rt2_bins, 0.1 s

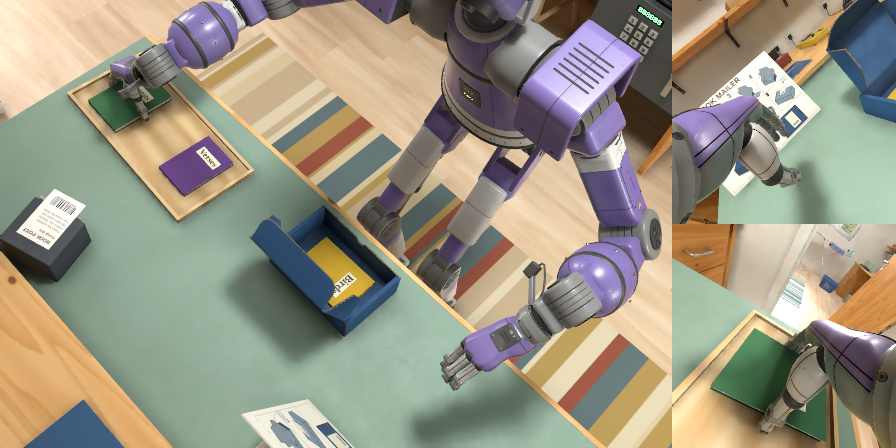R 427 -601 753, 7 -3 -100, -7 -100 3, 96, tips 15 -15 122, 21 106 124, 4 108 124, -12 105 121. L 418 336 907, 20 -7 -98, -92 33 -21, 52, tips 15 -13 124, 21 -80 125, 4 -80 125, -13 -81 121. Base. Camera 961 435 2167, -40 -30 -87, -70 71 7

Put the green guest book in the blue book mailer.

0 128 128 128 128 128 128 15 127 128 128 128 128 128 128 128 128 128 128 128 128 128 128 128 128 128 116 128 128 128 128 128 128 128 128 128 128 128 128 128 128 128
